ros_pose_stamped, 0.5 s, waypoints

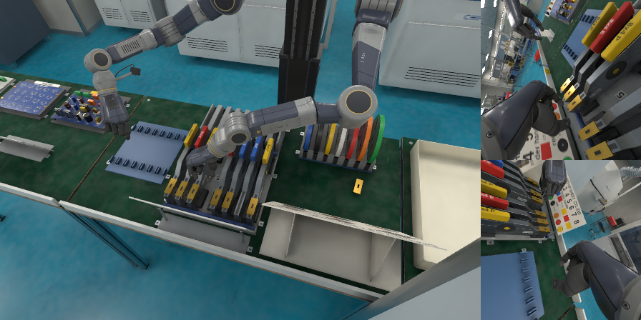R 445 -499 1011, 13 -13 -98, 71 71 0, 16, tips 15 25 124, 15 68 125, 6 43 74, -10 40 66, -21 39 59. L 517 -195 961, 34 -1 -94, 0 100 -1, 17, tips 15 -25 124, 16 -68 126, 6 -44 69, -10 -41 62, -21 -40 56. Base. Camera 935 117 1716, -55 -23 -80, -30 95 -7
right_pose: {position: {x: 0.4445, y: -0.4991, z: 1.0111}, orientation: {x: 0.380, y: 0.920, z: -0.034, w: 0.083}}
right_gripper: {position: 0.0157}
right_thumb: {thumb_x: 0.0146, thumb_y: 0.0252, thumb_z: 0.1239}
right_index: {index_x: 0.0152, index_y: 0.0685, index_z: 0.1253}
right_middle: {middle_x: 0.0062, middle_y: 0.0433, middle_z: 0.0743}
right_ring: {ring_x: -0.0101, ring_y: 0.0404, ring_z: 0.0660}
right_little: {little_x: -0.0212, little_y: 0.0391, little_z: 0.0594}
left_pose: {position: {x: 0.5170, y: -0.1952, z: 0.9610}, orientation: {x: 0.000, y: 0.985, z: -0.004, w: 0.174}}
left_gripper: {position: 0.0168}
left_thumb: {thumb_x: 0.0154, thumb_y: -0.0245, thumb_z: 0.1243}
left_index: {index_x: 0.0156, index_y: -0.0683, index_z: 0.1256}
left_middle: {middle_x: 0.0061, middle_y: -0.0445, middle_z: 0.0689}
left_ring: {ring_x: -0.0100, ring_y: -0.0406, ring_z: 0.0618}
left_little: {little_x: -0.0215, little_y: -0.0398, little_z: 0.0558}
base: {forward: 0.0000, left: 0.0000, turn_left: 0.000}

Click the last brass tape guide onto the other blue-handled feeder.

right_pose: {position: {x: 0.4444, y: -0.4988, z: 1.0117}, orientation: {x: 0.380, y: 0.920, z: -0.035, w: 0.083}}
right_gripper: {position: 0.0154}
right_thumb: {thumb_x: 0.0147, thumb_y: 0.0250, thumb_z: 0.1239}
right_index: {index_x: 0.0151, index_y: 0.0674, index_z: 0.1252}
right_middle: {middle_x: 0.0061, middle_y: 0.0435, middle_z: 0.0745}
right_ring: {ring_x: -0.0101, ring_y: 0.0403, ring_z: 0.0652}
right_little: {little_x: -0.0213, little_y: 0.0393, little_z: 0.0593}
left_pose: {position: {x: 0.4466, y: -0.0156, z: 0.9416}, orientation: {x: 0.024, y: 0.990, z: -0.002, w: 0.139}}
left_gripper: {position: 0.0159}
left_thumb: {thumb_x: 0.0153, thumb_y: -0.0247, thumb_z: 0.1243}
left_index: {index_x: 0.0146, index_y: -0.0684, index_z: 0.1256}
left_middle: {middle_x: 0.0063, middle_y: -0.0445, middle_z: 0.0728}
left_ring: {ring_x: -0.0100, ring_y: -0.0404, ring_z: 0.0655}
left_little: {little_x: -0.0208, little_y: -0.0396, little_z: 0.0591}
